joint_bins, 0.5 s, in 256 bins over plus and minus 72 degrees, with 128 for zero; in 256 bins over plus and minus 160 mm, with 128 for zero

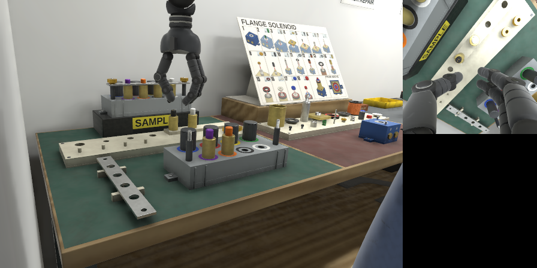R joints 120 15 -116 98 -68 27 -47, 763 17 141, -2 0 -100, -79 -61 1, 31, tips 0 -27 176, 15 26 178, -15 26 178. Torso joints 606. Base. Camera 55 386 268, 81 -51 -28, -52 -85 4

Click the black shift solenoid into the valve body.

124 125 125 118 129 127 121 51 128 128 128 128 128 128 128 128 128 128 128 128 128
